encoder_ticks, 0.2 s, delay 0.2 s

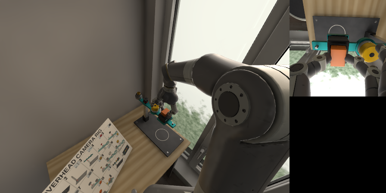R joints 3 9 12 110 -24 70 -51, 530 63 288, 5 -3 -100, 72 69 2, 28, tips 0 -26 174, 30 95 176, 0 25 177, -30 94 176. Torso joints 732. Base. Camera 24 162 830, 76 5 -65, 7 -100 0
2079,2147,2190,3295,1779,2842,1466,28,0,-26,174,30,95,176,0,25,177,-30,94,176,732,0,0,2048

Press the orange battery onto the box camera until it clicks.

2076,2149,2191,3296,1773,2840,1473,25,0,-28,174,30,95,176,0,26,178,-30,94,176,732,0,0,2048
